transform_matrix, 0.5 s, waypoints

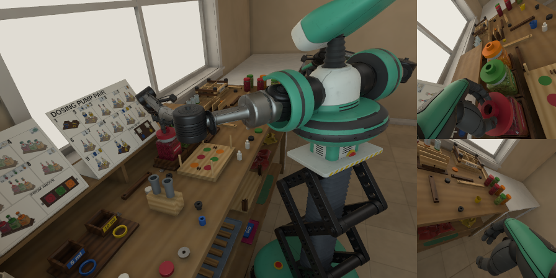R 460 -326 209, 0 -1 -100, 98 -18 0, 32, tips 16 23 125, 23 70 126, 6 70 126, -10 40 66, -22 39 60. L 466 510 182, -1 -1 -100, -89 46 1, 30, tips 17 -24 124, 23 -69 125, 5 -68 125, -10 -42 56, -22 -42 51. Base. Camera -565 710 670, 81 -32 -48, -42 -90 -10
right matrix: 0.178 0.984 -0.004 0.460 0.984 -0.178 -0.009 -0.326 -0.009 -0.002 -1.000 0.209; gripper: 0.032; thumb: 0.016 0.023 0.125; index: 0.023 0.070 0.126; middle: 0.006 0.070 0.126; ring: -0.010 0.040 0.066; little: -0.022 0.039 0.060
left matrix: -0.456 -0.890 -0.012 0.466 -0.890 0.456 -0.011 0.510 0.015 0.006 -1.000 0.182; gripper: 0.030; thumb: 0.017 -0.024 0.124; index: 0.023 -0.069 0.125; middle: 0.005 -0.068 0.125; ring: -0.010 -0.042 0.056; little: -0.022 -0.042 0.051
base: 0.000 0.000 0.000

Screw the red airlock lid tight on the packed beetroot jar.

right matrix: 0.178 0.984 -0.004 0.460 0.984 -0.178 -0.008 -0.326 -0.009 -0.003 -1.000 0.208; little: -0.021 0.039 0.059
left matrix: -0.933 -0.361 -0.009 0.466 -0.360 0.933 -0.008 0.510 0.011 -0.005 -1.000 0.183; gripper: 0.012; thumb: 0.013 -0.052 0.115; index: 0.022 -0.055 0.121; middle: 0.005 -0.056 0.121; little: -0.021 -0.041 0.052
